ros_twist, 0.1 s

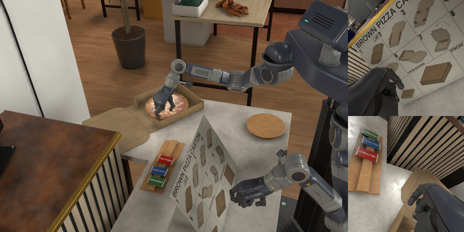R 488 -471 94, 0 0 -100, 92 39 -1, 37, tips 15 11 114, 15 83 114, 6 44 74, -10 41 65, -22 40 59. L 401 172 146, 11 0 -99, -88 47 -10, 38, tips 15 -10 113, 15 -83 114, 6 -44 74, -10 -40 66, -21 -39 59. Base. Camera 824 815 1121, -22 -75 -62, -95 32 -5

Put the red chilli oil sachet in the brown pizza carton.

right_twist: {linear: {x: 0.094, y: 0.279, z: -0.001}, angular: {x: -0.02, y: 0.03, z: 0.61}}
right_gripper: {position: 0.037}
right_thumb: {thumb_x: 0.000, thumb_y: 0.000, thumb_z: 0.000}
right_index: {index_x: 0.000, index_y: 0.000, index_z: 0.000}
right_middle: {middle_x: 0.000, middle_y: 0.000, middle_z: 0.000}
right_ring: {ring_x: 0.000, ring_y: 0.000, ring_z: 0.000}
right_little: {little_x: 0.000, little_y: 0.000, little_z: 0.000}
left_twist: {linear: {x: 0.000, y: 0.000, z: 0.000}, angular: {x: 0.00, y: 0.00, z: 0.00}}
left_gripper: {position: 0.038}
left_thumb: {thumb_x: 0.000, thumb_y: 0.000, thumb_z: 0.000}
left_index: {index_x: 0.000, index_y: 0.000, index_z: 0.000}
left_middle: {middle_x: 0.000, middle_y: 0.000, middle_z: 0.000}
left_ring: {ring_x: 0.000, ring_y: 0.000, ring_z: 0.000}
left_little: {little_x: 0.000, little_y: 0.000, little_z: 0.000}
cmd_vel: {linear: {x: 0.000, y: 0.000}, angular: {z: 0.00}}
